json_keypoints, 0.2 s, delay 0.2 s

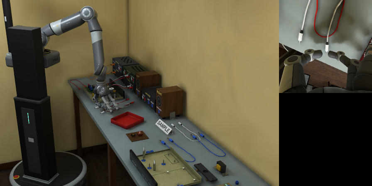R 75 -463 844, 0 0 -100, -31 -95 0, 16, tips 0 -21 159, 30 124 157, 0 18 160, -30 125 157. Base. Camera -2004 -1590 1860, 87 35 -36, 37 -93 0
{"arm": {"points": [74.8, -462.7, 963.9, 80.2, -445.9, 843.9, 69.3, -479.8, 843.9], "thumb": [0.0, -21.2, 158.5], "index": [30.3, 124.4, 157.0], "middle": [0.0, 17.6, 160.3], "ring": [-30.3, 124.8, 156.9]}, "base": [0.0, 0.0, 0.000]}

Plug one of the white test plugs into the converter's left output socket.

{"arm": {"points": [77.3, -465.0, 962.9, 82.5, -448.8, 842.9, 72.0, -481.4, 842.9], "thumb": [0.0, -20.2, 157.8], "index": [30.3, 124.3, 157.0], "middle": [0.0, 18.0, 160.4], "ring": [-30.3, 124.7, 156.8]}}
